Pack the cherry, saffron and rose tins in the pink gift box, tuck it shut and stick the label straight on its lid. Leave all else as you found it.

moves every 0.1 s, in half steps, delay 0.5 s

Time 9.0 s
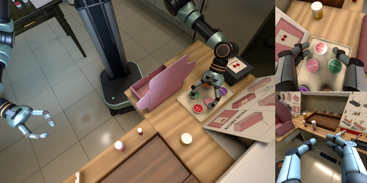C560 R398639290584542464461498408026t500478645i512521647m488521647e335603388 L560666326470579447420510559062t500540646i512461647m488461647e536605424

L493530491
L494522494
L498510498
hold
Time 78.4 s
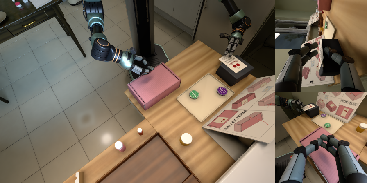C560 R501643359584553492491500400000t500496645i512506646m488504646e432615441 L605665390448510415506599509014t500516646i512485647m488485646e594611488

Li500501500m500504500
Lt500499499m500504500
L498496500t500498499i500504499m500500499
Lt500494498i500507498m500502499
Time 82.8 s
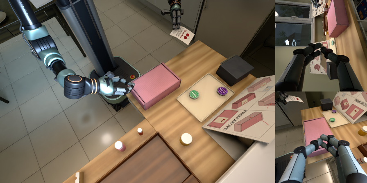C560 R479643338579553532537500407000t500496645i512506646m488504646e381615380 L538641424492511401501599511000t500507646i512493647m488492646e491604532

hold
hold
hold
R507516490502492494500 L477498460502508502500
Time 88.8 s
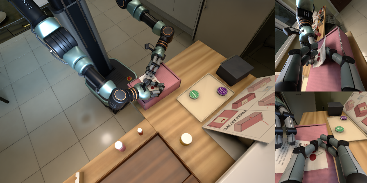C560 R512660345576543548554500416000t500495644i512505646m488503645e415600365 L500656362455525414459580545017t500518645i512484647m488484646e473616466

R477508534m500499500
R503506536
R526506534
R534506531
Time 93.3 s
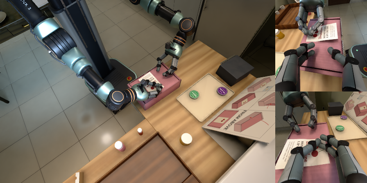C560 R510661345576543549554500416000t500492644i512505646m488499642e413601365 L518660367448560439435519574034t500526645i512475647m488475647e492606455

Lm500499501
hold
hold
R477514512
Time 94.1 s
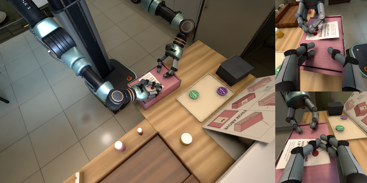C560 R510660345576543549554500416000t500492644i512505646m488500643e414600365 L518661366448560439435519574034t500526645i512475647m488475646e493604454

R452512547i500488494m500479491
R452512547502500504500t500508496i500492496m500487494 Lm500497501
R458508547t500501500i500498499m500495499
R483506539t500495503i500503501m500501501 Lt500499500
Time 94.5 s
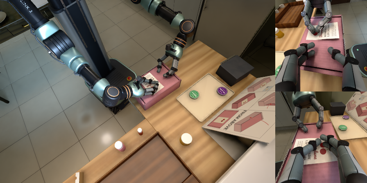C560 R505660350577543548554498416000t500492644i512505646m488512648e406609373 L518661366448560439435519574034t500526646i512475647m488476646e493604454

R510506531t500495502
R526506524 Lm500496501
R531506518
R528504496
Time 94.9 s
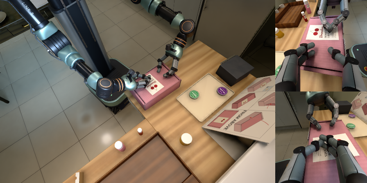C560 R496661360577543547553499415000t500500641i512503645m488504645e395616385 L518661366448560439435519574034t500527646i512475647m488476646e493604454

R528504472
R529502456
R530502452 Lm500496501
R530502454m500503501
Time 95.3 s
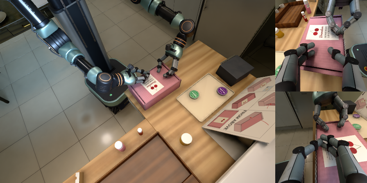C560 R497661367576543548553499415000t500496643i512506646m488504645e395617390 L518661366448560439435519574034t500526646i512475647m488476647e493604454

R526504454
R501504458
R475504464 Lm500495501
R458506469
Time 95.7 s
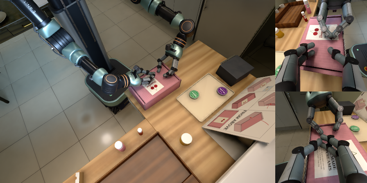C560 R503661364576543548554500416000t500495643i512506646m488502645e402614384 L518661366448560439435519574034t500526645i512475647m488476646e493605454

R456506471
R456506471
R458506475i500499500
R460506497
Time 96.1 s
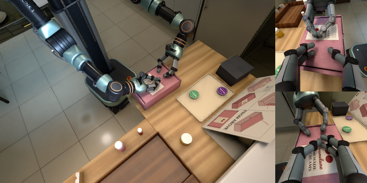C560 R508660354576543548554500416000t500495643i512506646m488503645e408609375 L518661366448560439435519574034t500526645i512475647m488476646e493605454

R462508527
R463508543t500502499i500498499m500497499
R464508547t500510495i500492496m500489496
R466508546t500517491i500487493m500483492
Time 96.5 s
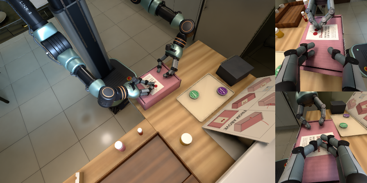C560 R500660348576543548553500415000t500495643i512506646m488504646e402610372 L518661366448560439435519574034t500526645i512475647m488475646e493605454

R470508546t500514492i500489494m500486493
R495506542t500507497i500495498m500492497 Lm500495502
R522506534t500499501i500500501m500498500
R524506522t500496502i500503501m500501501
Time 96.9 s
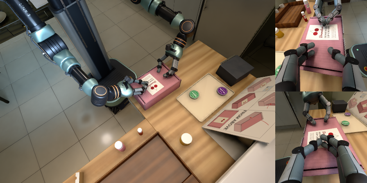C560 R493660351576543548553499415000t500495643i512505646m488507646e394615378 L518661366448560439435519574034t500526645i512475647m488475646e493605454

R513504509
R504504502
Rm500502501
Rt500499500
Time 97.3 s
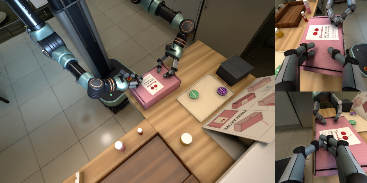C560 R488661359576544547553499415000t500499641i512503645m488503645e388618386 L518661366448560439435519574034t500526645i512475647m488475646e493605454

hold
R500502500i500499500 L498508500
R492480497 L504488504
R483454491 L515462513t500502501i500497500m500492501
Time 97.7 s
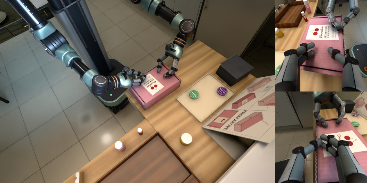C560 R492661363576544548553500415000t500495643i512506646m488502645e391618388 L518661366448560439435519574034t500526645i512475647m488475647e493605454

R457440479t500493502i500506501m500507502 L534442531t500508500i500492499m500491499
R430440467t500479503i500517502m500520502 L552438550i500492500m500496499
R419446460t500471502i500525501m500529501 L564442559m500499499
R419448456t500476500i500522500m500524499 L570446559
R421452456t500487499 L568452557i500499500
R427456460m500506499 L562456553
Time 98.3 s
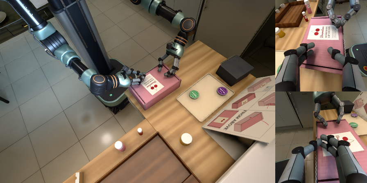C560 R490657362576544548553500415000t500494643i512506646m488504646e389619388 L520658367449561439435519574037t500526646i512475647m488470648e492606456

R450468474t500499500 L541468537
R475484488t500501500 L519484517
L504496504
hold
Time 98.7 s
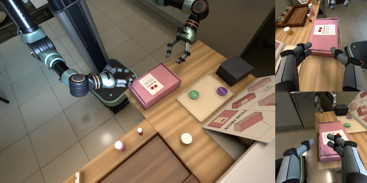C560 R474645353576544548553500415042t500469646i512527647m488528648e373618381 L534646379449561439435519574050t500534646i512467647m488467647e501604464

Rm500499500
L498498502
R500498502t500503500i500496500m500497500 L494500500t500496500i500504500m500504500
R520506501t500505500i500495500m500495500 L473516484t500495500i500505500m500505500
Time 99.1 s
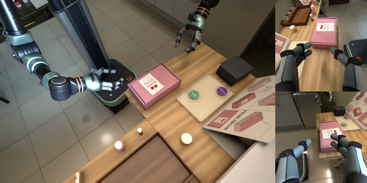C560 R463638347576544548553500415052t500464645i512533647m488534647e361615374 L543639387449561439435519574050t500534646i512467647m488467647e507600467

R544514501i500495500m500495500 L449534462t500495500i500505500m500505500
R556518502t500505500i500495500m500495500 L437542451t500495500i500506500m500506500
R558520502t500504500i500495500m500495500 L436542449t500497499i500503499m500503499
R556520504t500504500i500494500m500495500 L435544451t500498500i500503500m500503500
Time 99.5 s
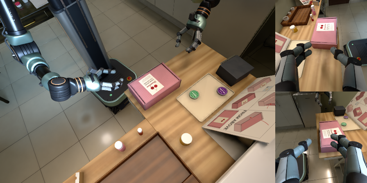C560 R463638347576544548553500415051t500465645i512533647m488534647e361615374 L543639387449561439435519574050t500534646i512467647m488467647e507600467

R554516504t500504500i500495500m500495500 L439542453t500497499i500503499m500502499
R556516502t500504500i500495500m500495500 L447538462t500499500i500501500m500501500
R556518502t500504500i500494500m500495500 L460534471
R556518504t500504500i500495500m500495500 L475528482
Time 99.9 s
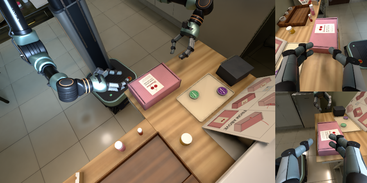C560 R471641347576543548553500416041t500470645i512528647m488529647e371617375 L534645380449561439435519574039t500528646i512472647m488472647e501603464

R558518504t500504500i500494500m500495500 L486524493
R558518502t500504500i500494500m500495500 L494522500
R554518502t500504500i500494500m500495500 L498520500
R554516502t500504501i500494500m500495500 L498512502
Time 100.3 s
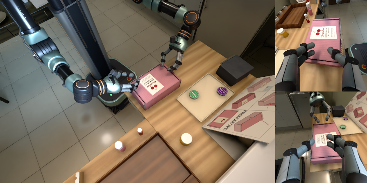C560 R484645347576543548554500416030t500475645i512522647m488523647e384616376 L522655369449561439435519574033t500525645i512475646m488475646e493606458

R556518502t500504501i500494500m500495500
R558520500500500500500t500505500i500494500m500495500
R556520500t500506500i500494500m500495500 Lt500501501m500500501
R536522499t500506500m500495500
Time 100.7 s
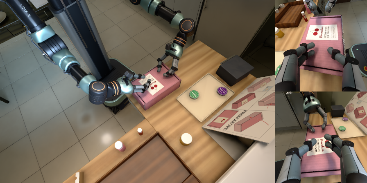C560 R497650348576543548554500416019t500480645i512515647m488517647e397613375 L518661367449561439435519574034t500526645i512475646m488475646e492606455

R512524499t500505500m500495500
R500526500t500506500m500495500
R496526498t500503499i500498499m500498499 Lt500501501
R489516491t500508496i500493497m500494497 L498512502
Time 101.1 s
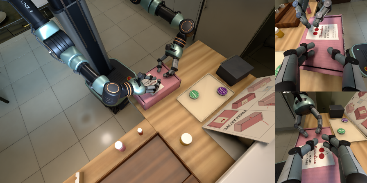C560 R509654348576543549554500416008t500485646i512509647m488512647e409607372 L518661367449560439435519574034t500526645i512475646m488475646e492605455

R473512484t500515492i500488494m500489495
R466510477t500519489i500484492m500485493
R464510477t500513494i500490495m500490496
R466510477t500506498i500495498m500496499
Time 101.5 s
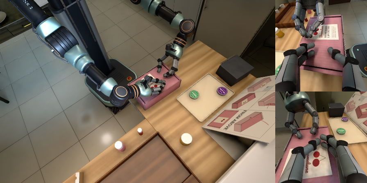C560 R514659348576543549554500416000t500490646i512505647m488507647e415601367 L518661367448560439435519574034t500526645i512475646m488475646e492605455

R466510477t500499501i500501500m500501501
R464510475t500499500i500501500m500502501
R466510477i500501500
R471512490i500499500m500501500
